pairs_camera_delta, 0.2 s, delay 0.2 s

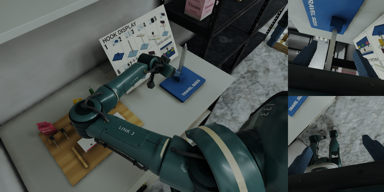R 475 -190 594, 2 58 81, 96 -24 15, 110. L 122 -126 834, 53 -2 85, -71 -56 43, 79. Base. Camera 756, -2 -58 -81

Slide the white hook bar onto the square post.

R: position x=+0 y=+0 z=+0 | L: position x=-85 y=+58 z=-34 rotation rx=-10.8 ry=-8.7 rz=+5.8 | base forward=+0 left=+0 turn_left=+0.0
